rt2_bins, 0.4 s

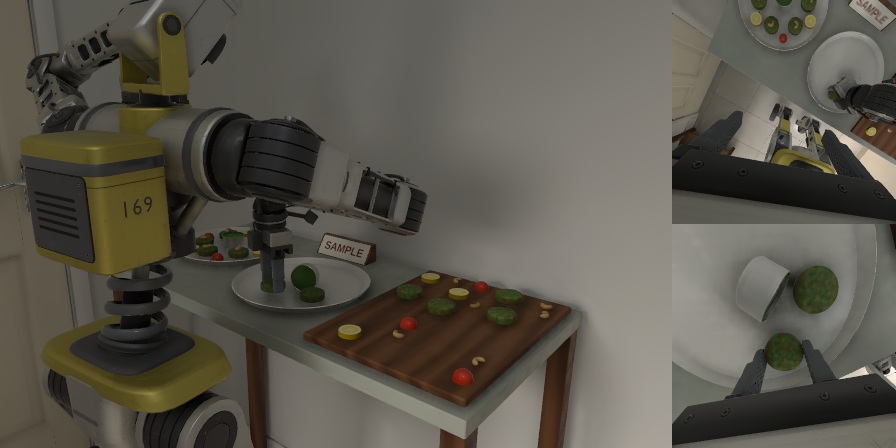R 325 40 36, -1 -1 -100, -45 -89 1, 50. L 218 218 332, 14 3 -99, 20 -98 0, 110. Base. Camera -491 -678 462, 79 54 -27, 56 -83 0

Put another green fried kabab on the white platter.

0 128 128 118 128 128 126 112 128 128 128 128 128 128 0 128 128 128
